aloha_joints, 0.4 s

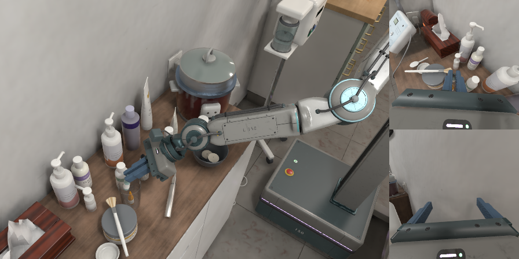R joints 15 42 65 -52 59 -102, 663 -486 299, 73 68 -7, 68 -72 17, 110. L joints 10 51 47 18 -23 -138, 520 889 149, 52 62 -59, 77 -64 0, 7. Torso joints 945. Camera 168 1249 896, 30 -59 -74, -83 -54 9
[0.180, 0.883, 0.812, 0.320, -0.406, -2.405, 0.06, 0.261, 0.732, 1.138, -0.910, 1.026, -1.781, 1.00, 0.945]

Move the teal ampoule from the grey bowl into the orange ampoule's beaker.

[0.313, 0.811, 0.579, 0.340, -0.270, -2.559, 0.04, 0.260, 0.732, 1.138, -0.909, 1.026, -1.782, 1.00, 0.945]
